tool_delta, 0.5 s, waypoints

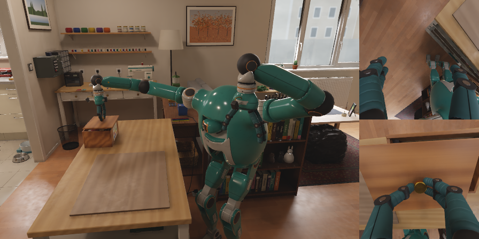R -495 488 1387, 0 100 -2, -8 2 100, 17, tips 0 -17 145, 12 16 146, -12 18 146. L 219 327 762, 0 100 0, -71 0 70, 126, tips 0 75 145, 12 -74 147, -12 -74 147. Base. Camera 662, 0 34 94, 100 1 0

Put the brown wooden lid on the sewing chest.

R503508506499500500486t500524488i500481492m500481492 L500500500500500500500 B500500500
